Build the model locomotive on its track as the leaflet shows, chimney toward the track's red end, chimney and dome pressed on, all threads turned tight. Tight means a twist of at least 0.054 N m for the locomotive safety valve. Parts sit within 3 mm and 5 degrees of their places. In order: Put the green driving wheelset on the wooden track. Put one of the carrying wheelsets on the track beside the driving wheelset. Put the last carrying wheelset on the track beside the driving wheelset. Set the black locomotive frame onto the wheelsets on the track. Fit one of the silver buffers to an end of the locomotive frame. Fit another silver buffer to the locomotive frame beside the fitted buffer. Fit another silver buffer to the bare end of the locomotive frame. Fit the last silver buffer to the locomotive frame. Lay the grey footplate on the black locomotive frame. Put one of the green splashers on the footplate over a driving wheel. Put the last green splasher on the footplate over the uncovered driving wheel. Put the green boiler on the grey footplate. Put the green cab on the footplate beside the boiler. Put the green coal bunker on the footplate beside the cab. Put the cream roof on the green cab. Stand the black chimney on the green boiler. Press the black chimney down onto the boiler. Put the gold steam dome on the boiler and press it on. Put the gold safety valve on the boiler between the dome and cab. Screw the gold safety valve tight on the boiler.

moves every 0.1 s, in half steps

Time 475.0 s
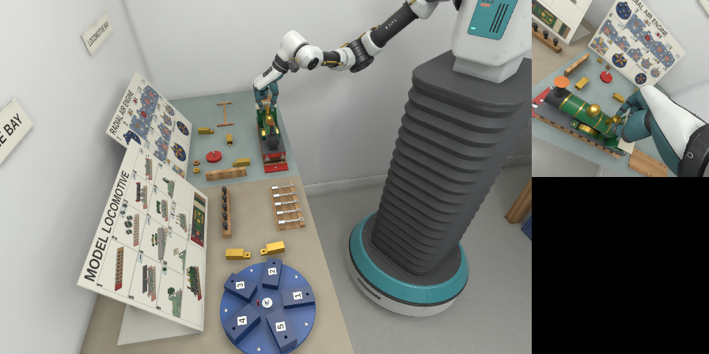C543 R491638493500600500401500487008t516530625i515561625m507545569r490541562l478541556e579616538

Rt499497500i501504500
Rt493499500i506502500
Rt488503500i511498500
Rt487506500i512494500
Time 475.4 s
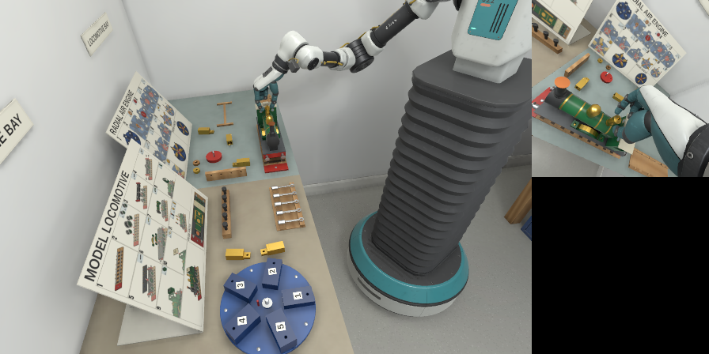C543 R491638493500600500401500487009t508529625i523563625m507545569r490541562l478541556e579616538

Rt492507499i507493499
Rt501510499i500490498
Rt509513498i495487496
Rt511514497i493485495
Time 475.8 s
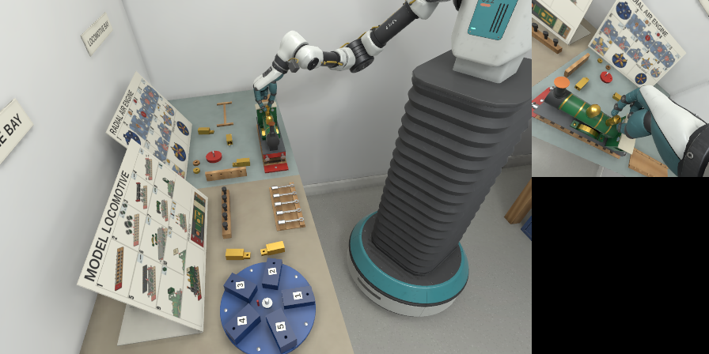C543 R491638493500600500401500488000t505537624i527555625m507545569r490541562l478541556e579616538

Rt512508498i494489496
Rt512508498
Rt512509497
Rt512511497i496488495
